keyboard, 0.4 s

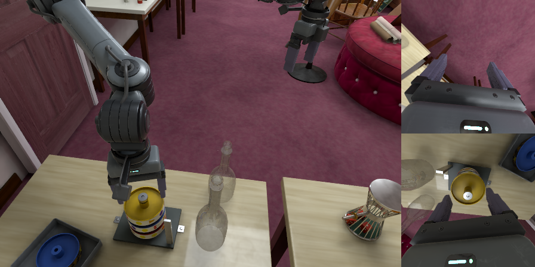R -117 481 320, 0 100 0, -98 0 -19, 80. L 309 354 708, 0 100 0, 77 0 64, 94. Base. Camera 627, 2 68 73, 100 -3 0

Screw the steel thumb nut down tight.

R> d1 r50 q9
